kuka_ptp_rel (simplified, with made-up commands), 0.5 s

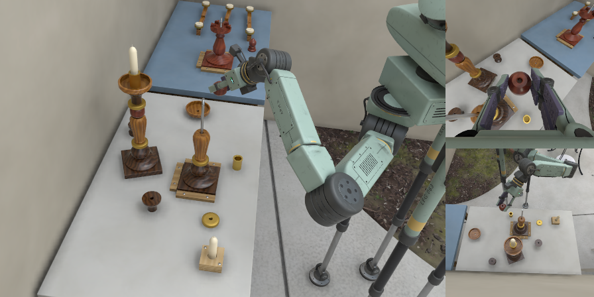R joints -48 93 60 128 87 67 -24, 634 -244 294, 35 -66 -67, -88 -47 0, 42. Torso joints 602. Camera 893 771 978, -20 -72 -66, -98 21 7

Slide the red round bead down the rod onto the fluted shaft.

PTP_REL {A1 -4.95, A2 6.78, A3 -7.23, A4 -8.30, A5 -4.14, A6 6.39, A7 -3.83}
GRIP(32.4)
